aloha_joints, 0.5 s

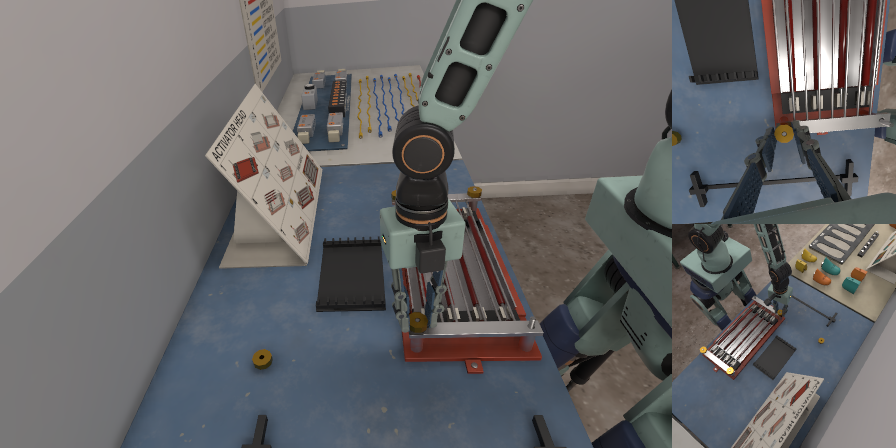R joints -14 28 -11 131 15 22 71, 381 29 87, -1 1 -100, -99 -17 1, 29. Torso joints 403. Base. Camera 451 459 564, 8 -82 -57, -100 -4 -8
[-0.252, 0.490, -0.194, 2.290, 0.258, 0.390, 1.239, 0.21, 0.403, 0.000, 0.000, 0.000]

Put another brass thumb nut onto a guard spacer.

[-0.473, 0.536, -0.438, 2.284, 0.553, 0.434, 1.955, 0.15, 0.402, 0.000, 0.000, 0.000]
